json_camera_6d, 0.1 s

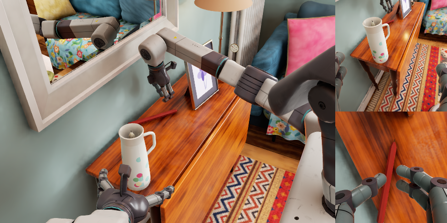R -15 -63 1257, 17 66 74, 62 51 -59, 13, tips 0 -15 144, 12 15 146, -12 14 146. L -69 158 678, 11 -14 98, 98 16 -9, 126, tips 0 75 145, 12 -74 147, -12 -74 147. Camera 809, -3 -80 -60
{"right": {"position": [-0.015, -0.063, 1.257], "rotation": [0.764, -0.558, 0.323, 0.623, 0.509, -0.594], "gripper": 0.013, "thumb": [0.000, -0.015, 0.144], "index": [0.012, 0.015, 0.146], "middle": [-0.012, 0.014, 0.146]}, "left": {"position": [-0.069, 0.158, 0.678], "rotation": [0.145, -0.977, -0.154, 0.983, 0.160, -0.089], "gripper": 0.126, "thumb": [0.000, 0.075, 0.145], "index": [0.012, -0.074, 0.147], "middle": [-0.012, -0.074, 0.147]}}

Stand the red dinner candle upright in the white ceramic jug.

{"right": {"position": [-0.028, -0.046, 1.272], "rotation": [0.855, -0.397, 0.333, 0.513, 0.563, -0.647], "gripper": 0.031, "thumb": [0.000, -0.025, 0.146], "index": [0.012, 0.023, 0.147], "middle": [-0.012, 0.023, 0.147]}, "left": {"position": [-0.069, 0.158, 0.678], "rotation": [0.144, -0.977, -0.155, 0.983, 0.159, -0.089], "gripper": 0.126, "thumb": [0.000, 0.075, 0.145], "index": [0.012, -0.074, 0.147], "middle": [-0.012, -0.074, 0.147]}}
